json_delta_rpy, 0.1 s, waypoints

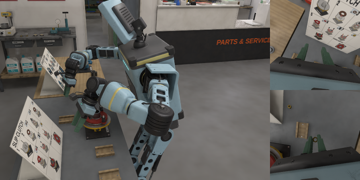R 489 -178 144, 28 8 -95, 36 -93 2, 16. L 427 360 254, 51 11 -86, 20 -98 0, 45. Base. Camera 391 1246 855, -22 -87 -44, -97 24 2

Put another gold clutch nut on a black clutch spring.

{"right": {"position": {"x": -22.3, "y": 29.7, "z": 6.2}, "rotation": {"roll": 2.1, "pitch": 0.8, "yaw": 9.0}, "grip": 0.11}, "left": {"position": {"x": 0.1, "y": -0.4, "z": -0.4}, "rotation": {"roll": 0.2, "pitch": -0.1, "yaw": -0.3}}, "base": {"forward": -1.0, "left": 0.2, "turn_left": 0.0}}
